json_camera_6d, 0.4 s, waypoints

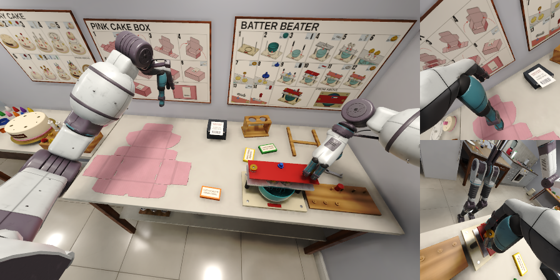R 414 126 645, 2 69 73, -83 42 -37, 20, tips 21 36 153, 34 76 155, 9 78 154. L -199 -211 746, 0 68 73, -12 72 -68, 119, tips 21 13 152, 30 -130 154, 6 -130 154. Base. Camera 748, 0 -68 -73
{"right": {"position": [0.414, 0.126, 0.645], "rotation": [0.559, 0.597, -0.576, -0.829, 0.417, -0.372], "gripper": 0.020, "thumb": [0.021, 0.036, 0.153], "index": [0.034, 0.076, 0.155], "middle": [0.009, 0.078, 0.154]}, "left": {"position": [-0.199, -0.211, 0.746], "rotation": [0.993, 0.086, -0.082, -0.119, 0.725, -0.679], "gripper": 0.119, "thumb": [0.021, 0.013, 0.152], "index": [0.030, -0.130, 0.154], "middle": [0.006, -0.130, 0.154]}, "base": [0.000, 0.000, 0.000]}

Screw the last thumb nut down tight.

{"right": {"position": [0.413, 0.125, 0.644], "rotation": [-0.005, 0.733, -0.680, -1.000, -0.002, 0.005], "gripper": 0.006, "thumb": [0.022, 0.041, 0.152], "index": [0.034, 0.074, 0.154], "middle": [0.009, 0.076, 0.153]}, "left": {"position": [-0.200, -0.211, 0.746], "rotation": [0.993, 0.087, -0.082, -0.119, 0.724, -0.679], "gripper": 0.119, "thumb": [0.021, 0.013, 0.152], "index": [0.030, -0.130, 0.154], "middle": [0.006, -0.130, 0.154]}, "base": [0.000, 0.000, 0.000]}
